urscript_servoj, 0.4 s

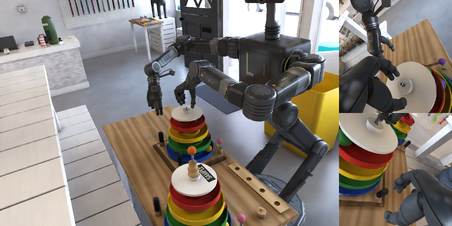R joints 91 64 -98 95 115 -52 -47, 480 -274 203, 0 0 -100, 40 92 0, 49, tips 15 15 124, 23 79 125, 6 79 125, -10 41 66, -21 39 60. L joints 89 17 -81 103 79 -63 15, 400 -102 287, 0 1 -100, -31 95 1, 47, tips 15 -15 125, 24 -78 126, 6 -78 125, -10 -41 61, -22 -40 55. Torso joints 295. Base. Camera 890 880 845, -33 -81 -48, -90 42 -10
servoj([1.5898, 1.1166, -1.7149, 1.6499, 2.0069, -0.9117, -0.8153]) # right
rq_move(124) # right
set_thumb([0.015, 0.015, 0.124]) # right
set_index([0.023, 0.079, 0.125]) # right
set_middle([0.006, 0.079, 0.125]) # right
set_ring([-0.010, 0.041, 0.066]) # right
set_little([-0.021, 0.039, 0.060]) # right
servoj([1.5538, 0.2985, -1.4138, 1.8063, 1.3848, -1.0973, 0.2701]) # left
rq_move(129) # left
set_thumb([0.015, -0.015, 0.125]) # left
set_index([0.024, -0.078, 0.126]) # left
set_middle([0.006, -0.078, 0.125]) # left
set_ring([-0.010, -0.041, 0.061]) # left
set_little([-0.022, -0.040, 0.055]) # left
set_torso([0.295])
set_base([0.000, 0.000, 0.0000])

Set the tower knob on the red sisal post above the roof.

set_index([0.023, 0.078, 0.125]) # right
set_middle([0.006, 0.080, 0.125]) # right
set_ring([-0.010, 0.040, 0.066]) # right
servoj([1.5352, 0.6241, -1.4253, 2.0821, 1.3005, -1.0989, 0.4405]) # left
rq_move(128) # left
set_thumb([0.015, -0.016, 0.125]) # left
set_index([0.024, -0.078, 0.125]) # left
set_ring([-0.010, -0.040, 0.064]) # left
set_little([-0.021, -0.039, 0.059]) # left
